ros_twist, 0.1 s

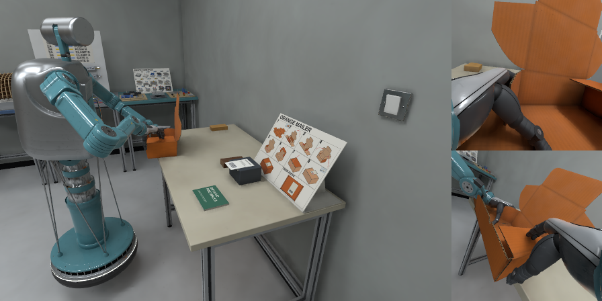R 400 -74 870, 13 32 -94, 81 51 29, 96, tips 15 -8 124, 21 101 125, 4 105 125. L 520 103 809, 16 -86 -48, -95 -1 -31, 96, tips 15 37 105, 22 -88 126, 3 -73 127. Base. Camera 309 -1383 1366, 33 86 -40, 93 -36 1

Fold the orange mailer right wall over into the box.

right_twist: {linear: {x: 0.001, y: -0.020, z: -0.006}, angular: {x: -0.06, y: -0.14, z: 0.58}}
right_gripper: {position: 0.096}
right_thumb: {thumb_x: 0.004, thumb_y: -0.011, thumb_z: 0.000}
right_index: {index_x: 0.000, index_y: 0.000, index_z: 0.000}
right_middle: {middle_x: 0.000, middle_y: 0.000, middle_z: 0.000}
left_twist: {linear: {x: 0.000, y: 0.000, z: 0.000}, angular: {x: 0.00, y: 0.00, z: 0.00}}
left_gripper: {position: 0.088}
left_thumb: {thumb_x: 0.000, thumb_y: 0.000, thumb_z: 0.000}
left_index: {index_x: 0.000, index_y: 0.000, index_z: 0.000}
left_middle: {middle_x: 0.000, middle_y: 0.000, middle_z: 0.000}
cmd_vel: {linear: {x: 0.000, y: 0.000}, angular: {z: 0.00}}
